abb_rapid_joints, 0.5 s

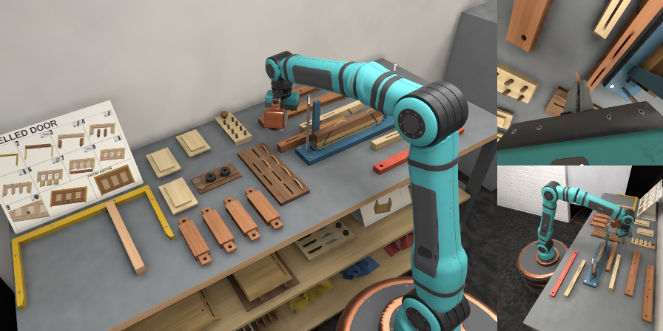R joints -12 12 93 0 75 -131, 755 151 90, 0 0 -100, -60 -80 0, 3. Base. Camera -309 616 915, 72 -22 -66, -35 -93 -8
MoveAbsJ [-12.2,11.8,93.0,0.1,75.2,-130.7], vmax, fine, tool0;
g_MoveTo 2.7;
Set_base [0.0,0.0,0.0];

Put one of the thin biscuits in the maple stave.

MoveAbsJ [-6.9,12.2,92.7,-0.3,75.0,-110.7], vmax, fine, tool0;
g_MoveTo 0.0;
